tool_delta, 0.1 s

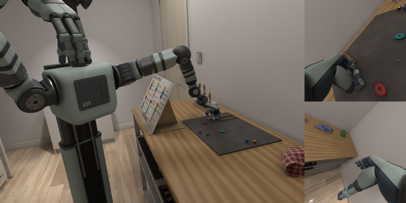R -148 15 373, 0 100 0, 70 0 -71, 81, tips 13 -10 103, 18 89 104, 3 90 105, -11 90 102. L 318 468 1092, 0 98 -18, -100 0 0, 4, tips 15 -27 90, 15 -50 91, 5 -36 55, -9 -34 49. Base. Camera 482, -3 28 96, 100 9 0

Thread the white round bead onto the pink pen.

R500500500500500500500 L499499473500500500496t500497499i501503499m500499499r500499499 B500500500
